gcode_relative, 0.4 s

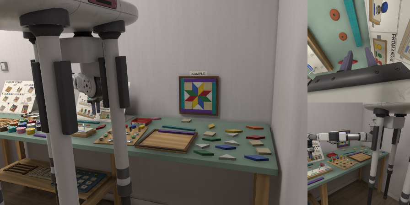R 755 405 83, -1 -2 -100, 100 0 -1, 35. Base. Camera -584 -583 479, 90 38 -21, 38 -93 -4

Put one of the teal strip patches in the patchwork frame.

G91 G1 X4.6 Y50.2 Z-10.3
